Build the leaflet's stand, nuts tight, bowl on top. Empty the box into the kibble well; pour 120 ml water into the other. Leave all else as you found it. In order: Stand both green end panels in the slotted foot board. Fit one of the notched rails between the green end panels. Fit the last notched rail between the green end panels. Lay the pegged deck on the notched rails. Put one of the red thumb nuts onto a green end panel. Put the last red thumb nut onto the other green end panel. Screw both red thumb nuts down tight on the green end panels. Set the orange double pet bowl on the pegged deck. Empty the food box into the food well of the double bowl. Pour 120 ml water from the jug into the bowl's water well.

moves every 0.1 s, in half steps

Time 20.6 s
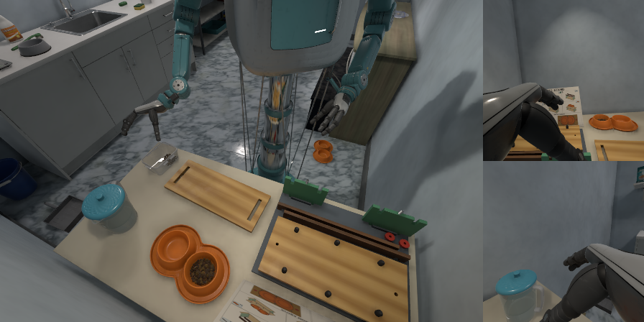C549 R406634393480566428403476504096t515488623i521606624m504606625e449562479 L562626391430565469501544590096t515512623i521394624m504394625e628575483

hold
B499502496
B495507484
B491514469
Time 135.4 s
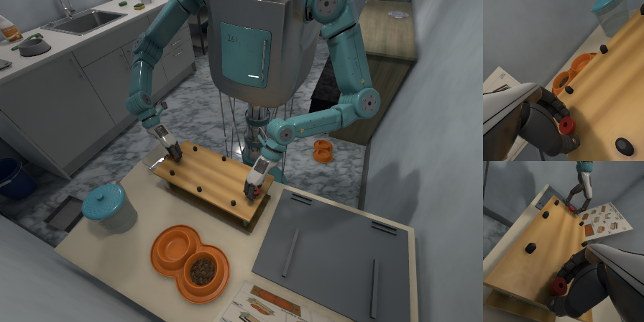C549 R428661393499600500576501435035t515522624i521571625m504572625e404594475 L507660349499600500551500586034t515478624i522428625m504429625e589610397

R502498498500398498500 L500502500500398498500
R502500498500396500500 L500502500500396498500e394542546
R502500498500402500500 L500502502502400498500
R500498498502436500500 L500502502502434498500
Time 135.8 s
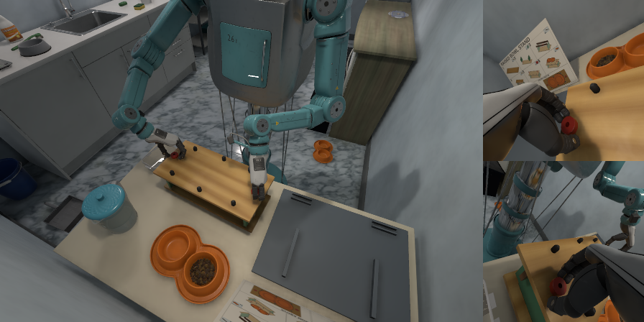C549 R429661393500600499600500504035t515522624i521571625m504572625e412590454 L508660349499600500479500598034t515478624i522428625m504429625e568620407

R500498500502474502500 L498502504
hold
L498500502500500498500
hold
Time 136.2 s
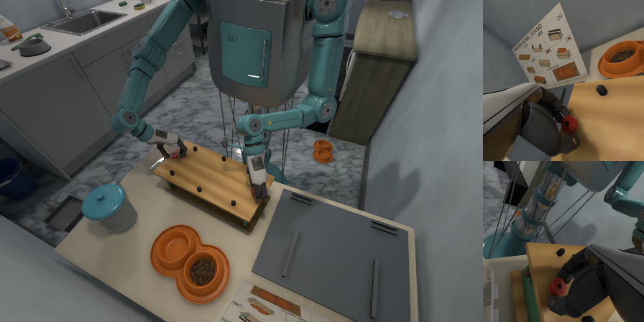C549 R429661393500600500599500516035t515522624i521571625m504572625e414589450 L507660350499600500469500595034t515478624i522428625m504429625e564620408

Rt500502500i500498500m500498500 Lt500498500i499501500m500502500
R500502502500504500500t500505500i500495500m500496500 L498502496502504500500t500495500i499504500m500505500
R503502506498508500500m500496500 L495504492502508498500m500505500
R503502506500510500500t500504500i500495500m500496500 L497504492500510498500t500496500i500504500m500505500
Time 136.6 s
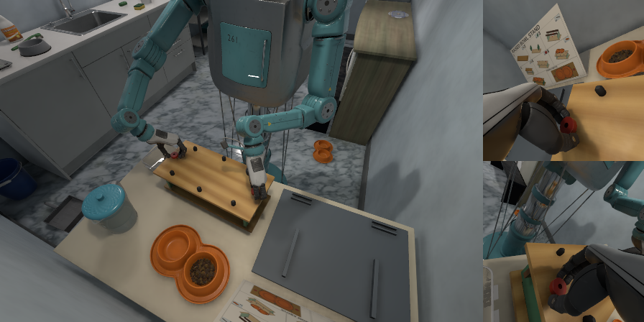C549 R429661393500600500599501513028t515525624i521567625m504568625e413589452 L507661349500600500471500596027t515474624i521431625m504433625e564620407

R502502502500512500500t500499500i500495500m500496500 L498502498500512500500t500501500i500504500m500505500
R502502500500518498500t501499500i500495500m500496500 L500500500500518500500m500505500
R500502500500526498500i500499500m500496500 L500500500500526500500i500504501m500500499
R500502500500554500500i500501500m500496500 L500502502500554500500i500504500m500499499
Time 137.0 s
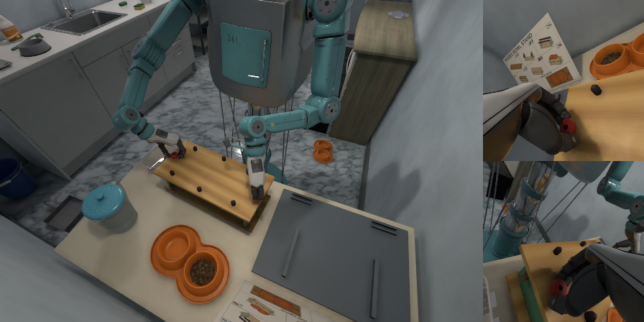C549 R429661393500600500600500499026t514523624i521563626m504564625e411591456 L507661348501600500484500599025t516476624i521435625m504436626e568619406

R500502498500586502500m500496500 L498502502500586502500t500497499i500501499m500502499e591472463
R500500498498602500500t501504499i500497499m500499499 L500500502502602502500t500490498i500504498m500505499
R500498498498606498500t501512498i499491498m500497498 L502500502502606500500t500483496i500508497m500507498
R500498500498606498500t502519495i499487496m500495497e498530585 L500500502500606500500t500480494i500512496m500508497
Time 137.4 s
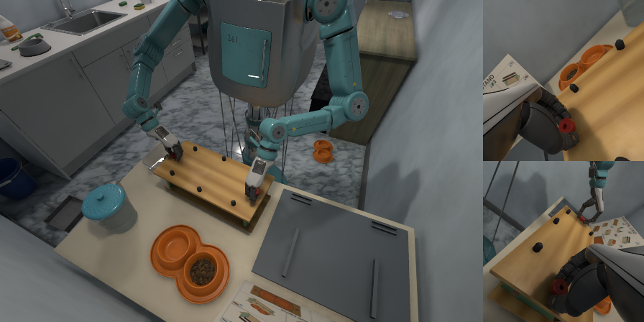C549 R429661393499600500576501435023t514525624i521563625m504563625e404595475 L506661349501600500551499586021t517473624i521437625m504437625e587611397

R502498498498604498500t503521494i499486495m500493497e535558577 L500500502502604502500
R500498498498600500500m500492497e556566561 L502500502502600502500t500481494m501508497
R500498498498596500500 L502500500502594502500
R498498498498592500500 L502500498502588502500
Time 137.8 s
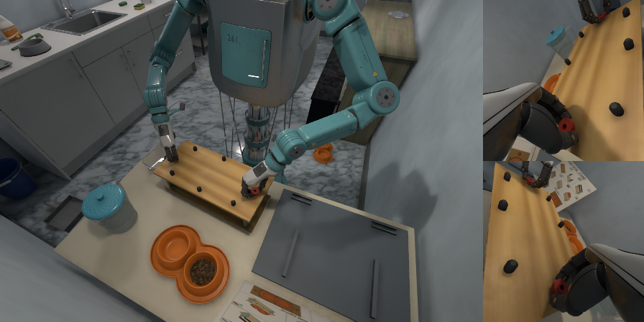C549 R429661393500600500514500401021t513527624i521563625m504562625e414607487 L507661349501600500596499529020t517472624i522438624m504437625e594596381

R498498498500588500500 L504500498502586500500
R498498498500588500500 L504500498500586500500
R498498498500596502500 L502500498502594502500
R498498500500602502500e595536459 L500500500502602502500
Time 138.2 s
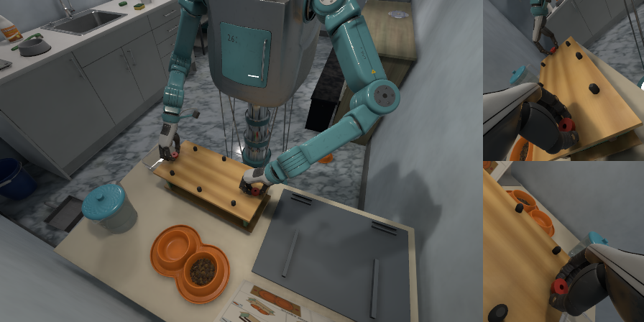C549 R429662393501600500449500414021t514527624i521563625m504562625e431617487 L507661349501600500594499465020t517472624i522437624m504437625e586592373

R500498500500606502500e559512440 L500500500502606500500
R500498500500596502500e532496433 L500498498500596500500
R500498500500558502500 L498498500500558500500
L498498500500522500500
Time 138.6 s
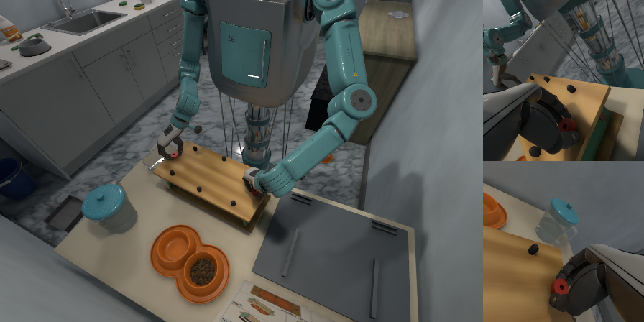C549 R428662393500600499408500460021t514527624i521563625m504562625e440618476 L507661349500600500555500417020t517472624i522438624m504437625e570591368

R502498500502504500500t503516496i499487496m501495498
Rt503513497i500489497m501496499 Lt498488497i499507498m500507498
R500498500500500500500 Lt498487497
Rt502510498i500492498m500497499 L498498500500498500500t498490497i499506498m500505498
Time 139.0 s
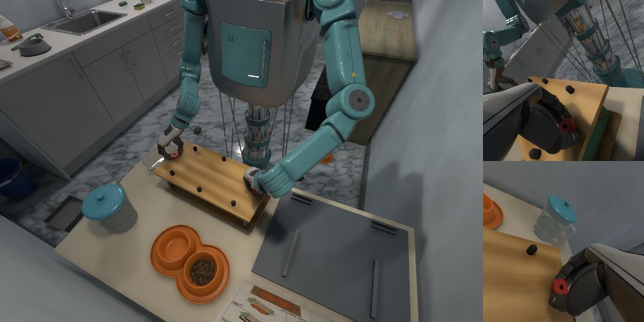C549 R428661393500600500408500462022t515526624i522563625m505563625e441618475 L507661349500600500553500415021t517473624i521437625m504437625e569591368

R500498500500494500500t500503499i499498499m500499499 L498500500500494500500t500496499i500502499m500501499
R500498498500486500500t499500500i499501500m500501500 L498500500500486500500t501500500i500499500m500499500
R500498498500470500500t500499500i499501500m500501500 L498498500500470498500t500501500m500498500
R500500500500452500500t500499500i500502500m500502500e455492530 L500500500500452498500t500501500i500498500m500498500
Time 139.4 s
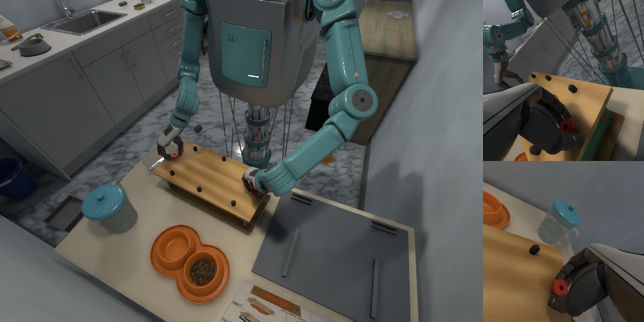C549 R428661392500600500413500451025t515524624i521565626m504564625e438618477 L507661349501600500563500422024t517475624i521436625m504436625e572592369

R500500500500428500500t500498500i500503500m500503500 L502502500500428500500t500501500i500497500m500497500
R500500500500408500500t500496500i500506500m500507500 L502500500500408500500t500503500i500496500m500496500
R500500502500402500500t500496500 L502500500500402500500i500496500
R500500502500402500500t500498500 L500500502500402500500t500501500e566508536
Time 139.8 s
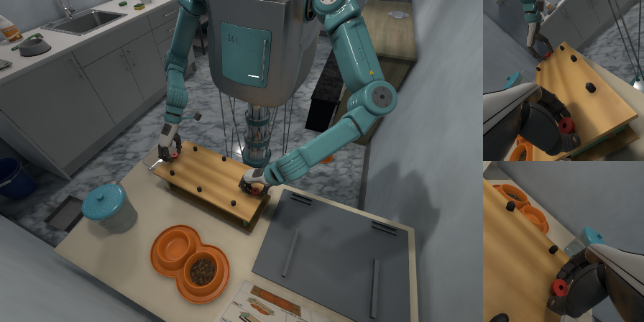C549 R429661393499600500457500410034t515521624i521570626m504570625e422613486 L508661349502600500596498473030t517477624i522432625m504432625e587592374

R498500500500402498500t500501500 L496498502500402502500m500497500e548536558
R498500500502402498500 L496498500498404502500t499500500i500499501e526564580
R498500500500404498500 L500500500500406500500i500499501
R496500500500408498500 L502502498500406500500i500499500e485566578
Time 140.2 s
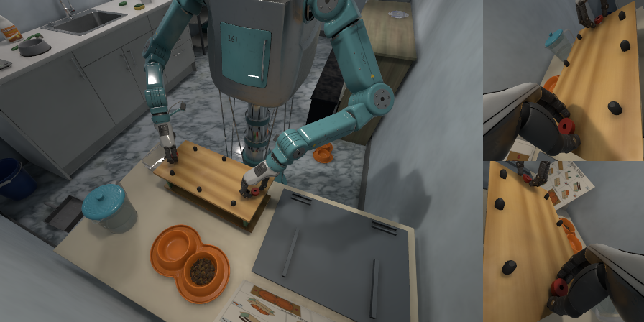C549 R429662393499600500528500404035t515522624i521571626m504571625e406600484 L507661350501600501591499542033t516477624i522430625m504429625e594602388

R494498499500410500500 L502502498498406500500
R498498498500410500500 L502502500498406498500t499500500
R500498498500406498500 L500500500500404498500
R500500498500400498500 L500502500500400498500
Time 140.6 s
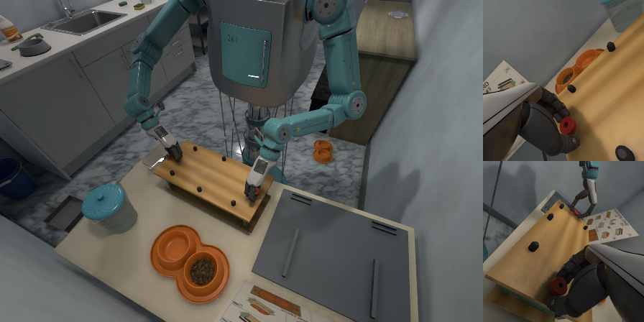C549 R428661393499600500581501442035t515522624i521571626m504571625e404594472 L507661349500600500543500590033t515477624i522429625m504429625e583616405

R502498498500396500500 L500504500500396498500e395538556
R502498500500396500500 L500504502502396498500e403518517
R500498500502416500500 L498500504502416498500e430502484
R500498498502456502500 L498500502500456498500
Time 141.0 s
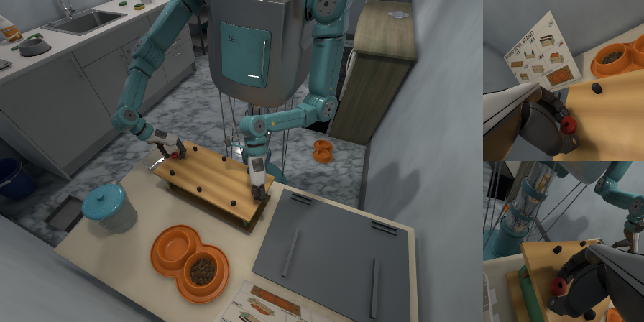C549 R429661393501600500600499509035t515522624i521571626m504571625e413589452 L507661349499600500474499597033t515477624i522429625m504429625e565621410

R500500500
hold
R500500502500500500500
hold
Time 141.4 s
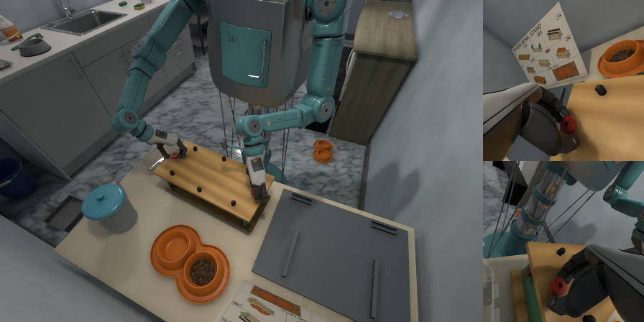C549 R429661393500600500599500515035t515522624i521571626m504571625e414589450 L507661349500600500469500595033t515477624i522429625m504429625e563621409

hold
hold
hold
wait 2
R500500504500504500500t500505500i500494500m500495500 L500500496500504500500t500495500i499503500m500505500
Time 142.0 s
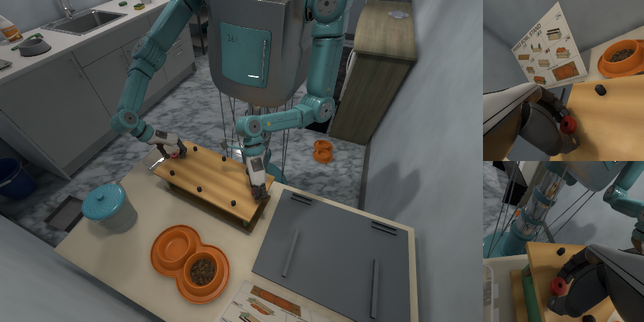C549 R429661393500600500599500515034t515522624i521571626m504571625e414589450 L507661349500600500469500595033t515477624i522429625m504429625e563621409

R503500506500510500500 L497500494500508500500
R502500504500512500500t500505500i500494500m500495500 L498500496500510500500i500503500m500505500
R502500502500512500500t500504500i500493500m500495500 L498500498500512500500t500501500i500503500m500505500
R502500500500516500500t500499500i500496500m500495500 L500500500500518500500i500503500m500505500
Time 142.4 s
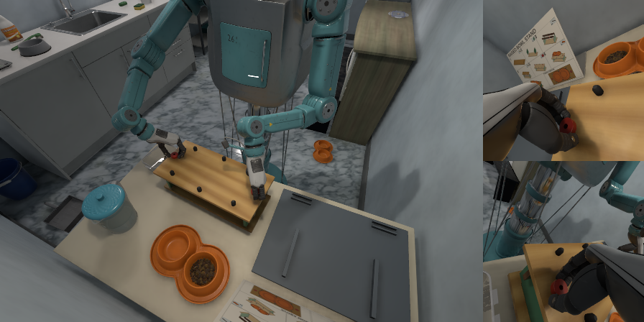C549 R429661394500600500600500506024t514525625i521564626m504565626e412590454 L507661348500600500477500597026t515475624i521433625m504435625e565620408

R500502500500528500500i500499499m500494500 L500500500500528500500i500504500m500505500
R500502500500558500500t501509498i500494498m500498499 L500500500500558500500m500499500e566484476
R500502498500588500500t502519496i500489497m500497498e460514586 L498500502500588500500t500495499i500501500m500501499
R500502498498602500500t503525493i499485495m500496497 L500502504500602500500t500487498i500504499m500503499
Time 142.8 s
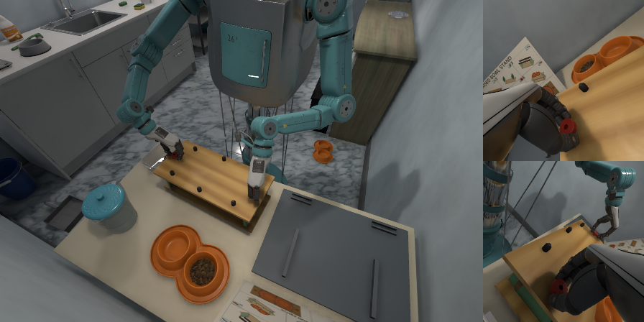C549 R429661393499600501591501458022t514527624i522563626m504564626e406592465 L507661349501600500526500597024t516474624i521435625m504436625e578617403

R500502500498604500500t503522494m500493497 L500502504502604500500t501481495i500508497m501507497
R498500500500598500500t503522493i499484495m500492497e489516573 L500500502502598502500t501480494i499511496m501508497
R500500498500592498500 L500500500502590502500t500480494i499513496m501510496
R500502498498590498500 L500500500502588500500
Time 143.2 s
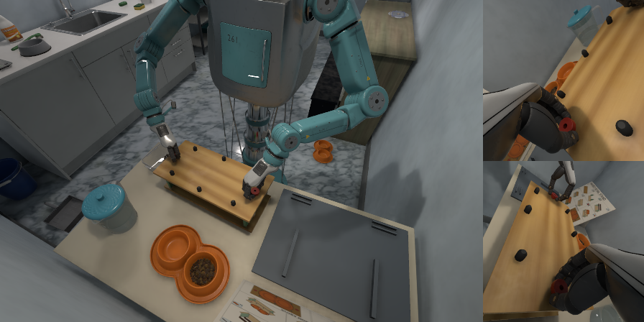C549 R429661393499600501541501409021t514527624i522562626m504564625e403595481 L507661349501600500583499556020t516472624i521437625m504437625e593604390

R502500498498590500500 L500500502502590500500
R500500498500590500500 L502500500502590502500t500482495i500510497m500509497
R498500498500590500500 L504502500502588502500t500481494
R498500498500590500500 L502500500500588500500t500480494i499511497
